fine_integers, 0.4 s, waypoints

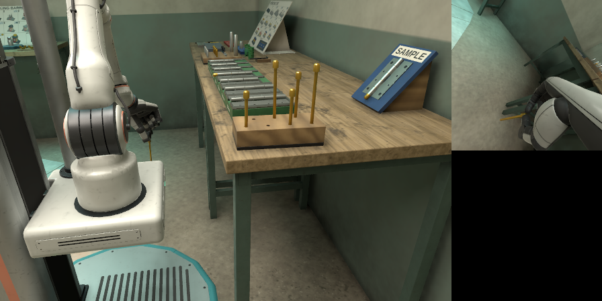R 118 541 591, 31 -5 -95, 15 99 0, 0, tips 25 52 155, 26 79 157, 9 62 96, -14 59 85, -30 57 77. Base. Camera 244 -710 1118, 13 89 -43, 99 -16 -2
11764,54124,59099,2141,28180,-367,0,2469,5238,15485,2580,7911,15745,930,6229,9554,-1449,5886,8536,-3044,5694,7740,0,0,0

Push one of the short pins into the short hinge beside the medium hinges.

11758,54127,62868,2145,28180,-373,31,2462,5612,15334,2618,7598,15603,920,6246,9479,-1464,5896,8527,-3003,5732,7699,-12,9,0
